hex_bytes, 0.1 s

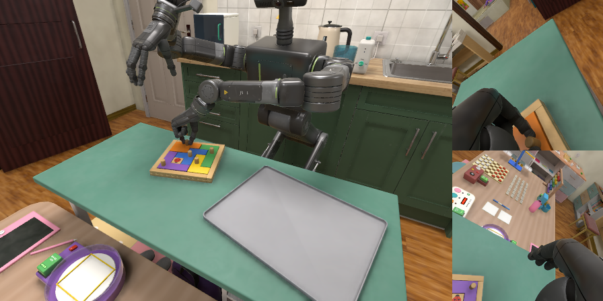R -193 177 670, 0 100 0, -63 0 -77, 96, tips 15 -12 123, 21 106 124, 4 106 125, -13 107 122, -28 104 102. L -143 421 732, -3 100 -3, 97 2 -24, 3, tips 15 -32 124, 16 -56 126, 7 -45 63, -10 -42 57, -21 -40 55. Camera 460, 0 53 85, 100 0 0

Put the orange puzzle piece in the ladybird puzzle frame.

8008008008008008000008008008008008008008008008008008008008008008008037FE810800800800FF77F387282A7EC79682C800800800800800800800800800
